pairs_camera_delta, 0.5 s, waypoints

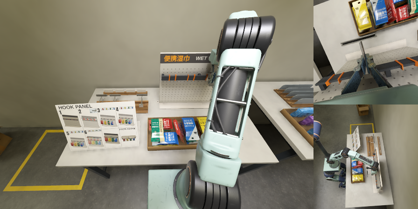R 341 -144 702, 1 72 70, -100 2 -1, 3. Base. Camera 716, 0 -66 -75

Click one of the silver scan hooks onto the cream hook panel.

position x=+0 y=+20 z=+22 grip=-3
